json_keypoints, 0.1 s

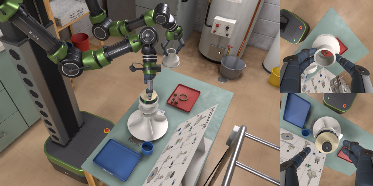R 556 -13 1025, 0 -1 -100, -44 90 0, 84, tips 0 -51 146, 12 50 147, -12 50 147. L 560 307 1023, 1 1 -100, 85 52 1, 41, tips 0 27 144, 12 -31 146, -12 -31 146. Base. Camera 814 -681 1722, -29 64 -71, 91 41 0
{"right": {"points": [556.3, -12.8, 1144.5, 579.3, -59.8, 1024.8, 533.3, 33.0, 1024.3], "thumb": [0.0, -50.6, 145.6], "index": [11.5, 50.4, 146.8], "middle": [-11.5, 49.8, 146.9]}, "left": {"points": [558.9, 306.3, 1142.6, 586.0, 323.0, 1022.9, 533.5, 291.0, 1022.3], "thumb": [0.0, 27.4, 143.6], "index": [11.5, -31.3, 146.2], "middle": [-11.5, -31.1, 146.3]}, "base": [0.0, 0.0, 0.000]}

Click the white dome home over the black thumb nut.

{"right": {"points": [568.8, -40.9, 1164.8, 591.9, -88.3, 1045.0, 545.5, 5.3, 1044.6], "thumb": [0.0, -50.9, 145.6], "index": [11.5, 50.7, 147.1], "middle": [-11.5, 50.3, 146.9]}, "left": {"points": [573.6, 269.1, 1199.6, 595.0, 278.9, 1079.6, 552.9, 258.5, 1079.5], "thumb": [0.0, -11.6, 123.6], "index": [11.5, 5.7, 131.2], "middle": [-11.5, 6.8, 131.3]}, "base": [0.0, 0.1, 0.000]}
